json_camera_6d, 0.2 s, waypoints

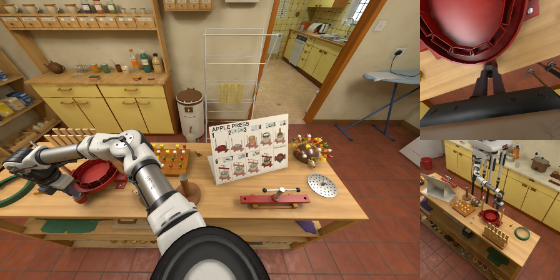R -581 226 595, 0 72 69, 99 11 -11, 12. Base. Head 0 44. Camera 664, 0 -72 -69
{"arm": {"position": [-0.581, 0.226, 0.595], "rotation": [0.158, -0.683, 0.714, 0.987, 0.112, -0.112], "gripper": 0.012}, "base": [0.000, 0.000, 0.000], "head": [0.000, 0.768]}

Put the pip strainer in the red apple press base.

{"arm": {"position": [-0.581, 0.227, 0.596], "rotation": [0.158, -0.683, 0.714, 0.987, 0.112, -0.112], "gripper": 0.007}, "base": [0.000, 0.000, 0.000], "head": [0.000, 0.768]}
